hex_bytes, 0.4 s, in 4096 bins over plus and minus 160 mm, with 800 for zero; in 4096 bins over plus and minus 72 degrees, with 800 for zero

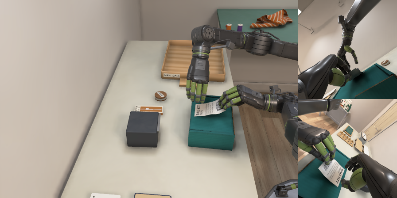R 168 609 859, -4 100 -3, -17 -4 -98, 36, tips 14 21 124, 21 72 126, 4 72 126, -13 73 122, -27 75 110. L 247 629 838, -82 56 14, 55 83 -10, 0, tips 15 -42 123, 21 -53 124, 4 -54 125, -12 -49 121, -28 -52 110. Base. Camera 748, -2 58 81, 100 4 0

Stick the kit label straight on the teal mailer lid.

82888684A8348128029F78008008008008008008008008008008008008008008007FD8A1828800800800FFF7F280C80C80080080080080080080080C800800800800800800800
